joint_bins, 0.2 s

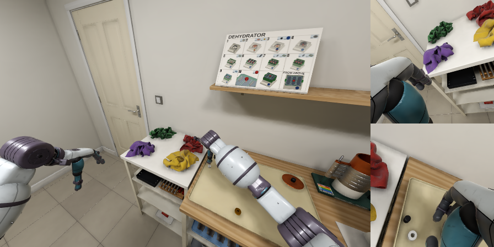R joints 61 14 -53 85 14 -100 75, 777 -8 77, -6 4 -100, 85 -52 -7, 17, tips 24 32 133, 26 85 136, 9 54 92. L joints -9 46 43 131 53 -91 15, 418 552 211, 0 0 -100, -98 -18 0, 119, tips 21 14 152, 30 -130 154, 6 -130 154. Torso joints 555. Base. Camera 135 23 684, 86 22 -47, 25 -97 0

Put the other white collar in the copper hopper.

127 127 127 125 127 130 128 37 128 128 128 128 128 128 128 128 128 128 128 128 128 128 128 128 255 128 128 128 128 128 128 128 128 128 128 128 128 128
